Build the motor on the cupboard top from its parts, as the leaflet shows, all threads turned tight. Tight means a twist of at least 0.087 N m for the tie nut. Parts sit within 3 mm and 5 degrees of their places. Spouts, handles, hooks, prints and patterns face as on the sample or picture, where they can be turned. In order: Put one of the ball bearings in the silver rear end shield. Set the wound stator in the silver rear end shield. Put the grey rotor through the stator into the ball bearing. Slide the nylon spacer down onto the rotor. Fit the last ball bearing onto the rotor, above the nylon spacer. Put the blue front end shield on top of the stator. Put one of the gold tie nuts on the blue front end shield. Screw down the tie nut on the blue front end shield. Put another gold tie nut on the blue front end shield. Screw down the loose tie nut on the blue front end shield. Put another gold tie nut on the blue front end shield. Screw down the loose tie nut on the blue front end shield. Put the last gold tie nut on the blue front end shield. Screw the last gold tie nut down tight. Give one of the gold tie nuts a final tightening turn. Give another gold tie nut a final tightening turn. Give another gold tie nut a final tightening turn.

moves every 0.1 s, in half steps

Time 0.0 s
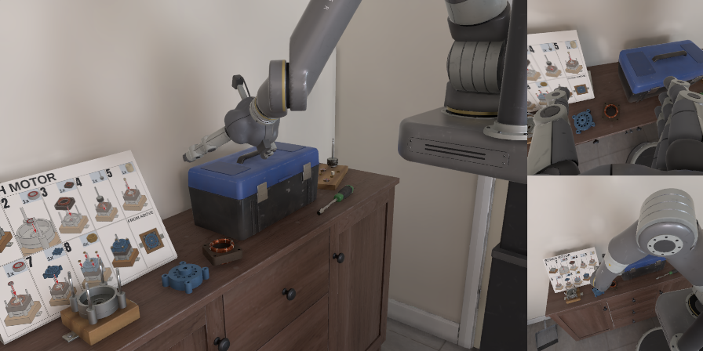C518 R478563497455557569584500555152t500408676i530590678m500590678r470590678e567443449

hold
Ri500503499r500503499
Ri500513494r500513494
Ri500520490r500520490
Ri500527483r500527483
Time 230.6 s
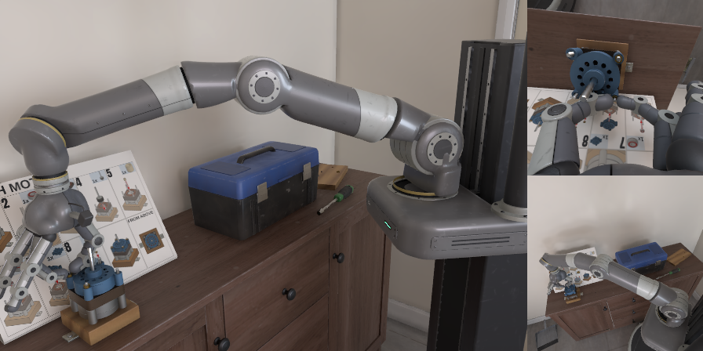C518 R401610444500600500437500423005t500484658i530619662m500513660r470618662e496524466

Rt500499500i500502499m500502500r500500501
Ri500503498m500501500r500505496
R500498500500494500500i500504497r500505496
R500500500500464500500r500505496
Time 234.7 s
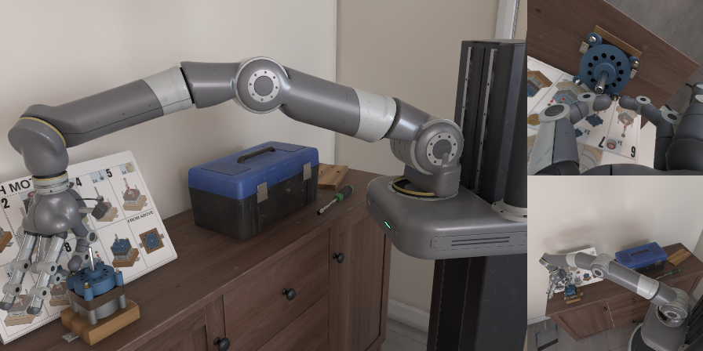C518 R401609444500600500473500404012t500481658i530624657m500516660r470622660e496525467

R507462509500502500500t500498500m500502500r500505496
R521442528500508500500r500503497
R535430546500514502500
R546424561500516504500
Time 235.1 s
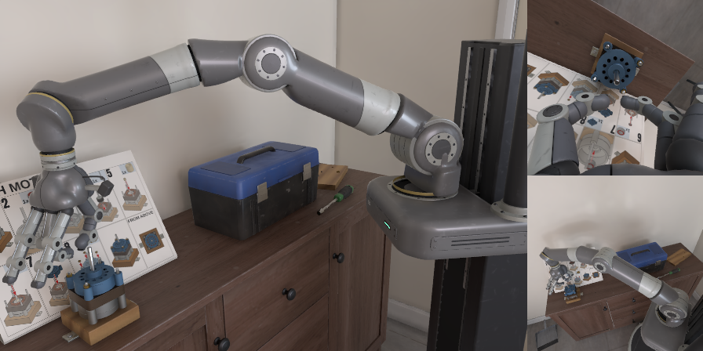C518 R406598450499600500467500406016t500479658i530624657m500518660r470624657e502512471

R553422568497518506500
R555434570497520510500
R557448570499522512500
R561458573498522516500
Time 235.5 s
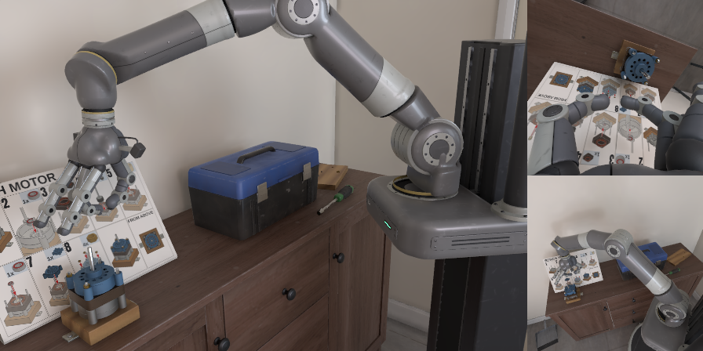C518 R418583466491600499453495412016t500479658i530624657m500518660r470624657e519489479

R564466577496524520500
R570472584496526524500
R573478590497528526500
R577484592497530526500
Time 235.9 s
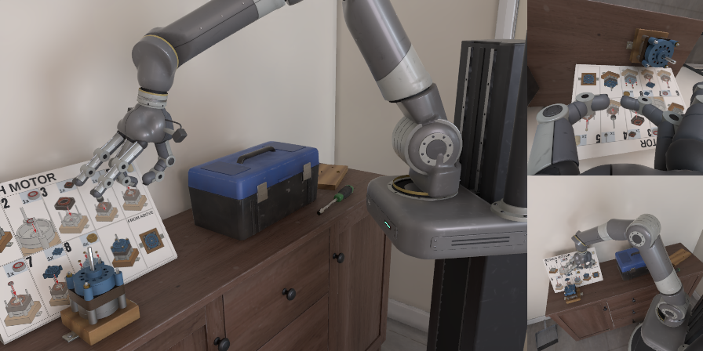C518 R432577484472596499439482423016t500479658i530624657m500518660r470624657e543473486

R579490595497530526500
R579494595497532526500
R578496597498534522500
R578498597498536516500
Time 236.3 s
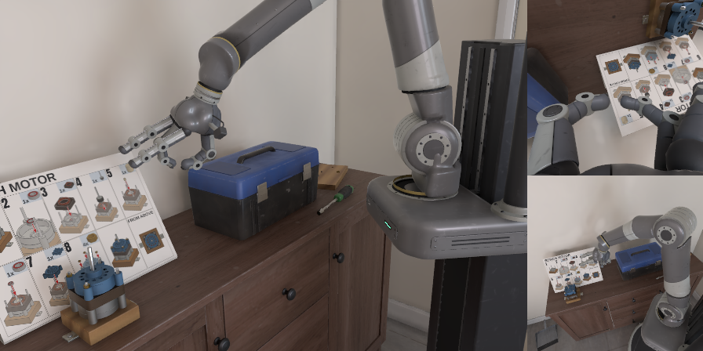C518 R449574506454589506427466441016t500479658i530624657m500518660r470624657e566465488

R578502599497536510500
R576502598496536504500
R576500598496538502500
R576500598496540502500
